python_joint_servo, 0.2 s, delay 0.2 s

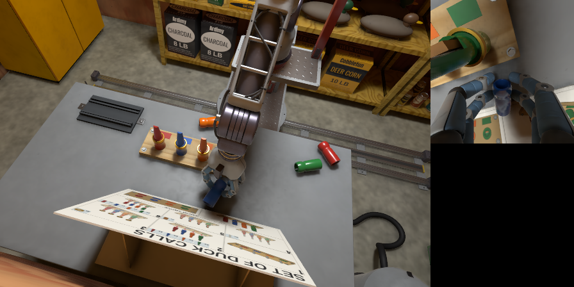R joints 4 37 101 -2 35 -73, 887 -44 896, 12 -3 -99, 32 95 1, 23, tips 18 -20 146, 18 19 147, -18 22 148, -18 -23 148. Torso joints 399. Camera 1188 -26 1583, -52 -8 -85, -26 96 6
arm.servo_j([0.063, 0.641, 1.755, -0.041, 0.619, -1.278])
arm.gripper.move(0.023)
arm.move_thumb(0.018, -0.020, 0.146)
arm.move_index(0.018, 0.019, 0.147)
arm.move_middle(-0.018, 0.022, 0.148)
arm.move_ring(-0.018, -0.023, 0.148)
torso.move(0.399)

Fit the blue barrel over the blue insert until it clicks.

arm.servo_j([0.239, 0.524, 1.708, 0.355, 0.871, -1.434])
arm.move_middle(-0.018, 0.013, 0.145)
arm.move_ring(-0.018, -0.014, 0.145)
